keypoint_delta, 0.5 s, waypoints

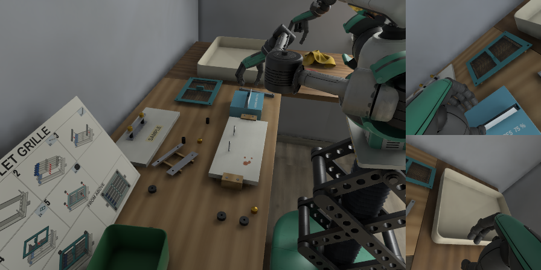R 422 415 1340, 0 100 1, -73 -1 68, 34, tips 15 22 124, 24 72 125, 7 71 125, -10 40 66, -22 39 60. L 190 508 1098, 0 100 -1, 97 0 -24, 36, tips 15 -21 125, 21 -72 125, 4 -72 125, -12 -73 122, -28 -75 109. Camera 638, 0 57 82, 100 0 0

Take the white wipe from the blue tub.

R500500501t500500500i500500500m500500500r500500500l500500500 L500559500496500502504500499i500500500m500500500r500500500l500500500
